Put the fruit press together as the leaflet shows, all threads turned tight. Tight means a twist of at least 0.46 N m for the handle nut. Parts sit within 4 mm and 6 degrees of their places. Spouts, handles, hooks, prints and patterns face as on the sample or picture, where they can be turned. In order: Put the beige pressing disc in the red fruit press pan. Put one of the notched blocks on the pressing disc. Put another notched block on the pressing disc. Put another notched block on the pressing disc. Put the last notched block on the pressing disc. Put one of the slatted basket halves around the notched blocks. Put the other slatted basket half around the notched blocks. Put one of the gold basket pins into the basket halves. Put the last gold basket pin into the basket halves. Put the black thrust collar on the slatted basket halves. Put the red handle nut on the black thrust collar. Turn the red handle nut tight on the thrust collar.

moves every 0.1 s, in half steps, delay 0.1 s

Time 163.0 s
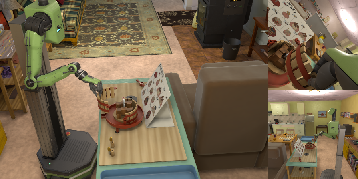C535 R442754601519592465597478493000t516538624i516557625m507545563r490543555e340739619

R542526551503488494500
R545536554503488494500
R532542544502490496500
R518540525500494497500
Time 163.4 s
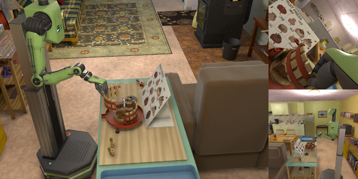C535 R452762611525592469597475501000t516538624i516557625m507545563r490543555e347743635

R505538512
R500536503
R499536501
R500534503500500500500
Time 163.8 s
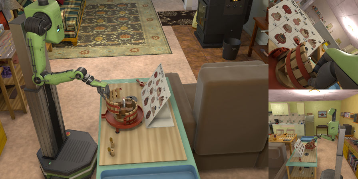C535 R452770612525592470597474503000t515538624i516557625m507545563r490543555e346743637

R500534503
R500534500i506470484
R500534500
R500534500
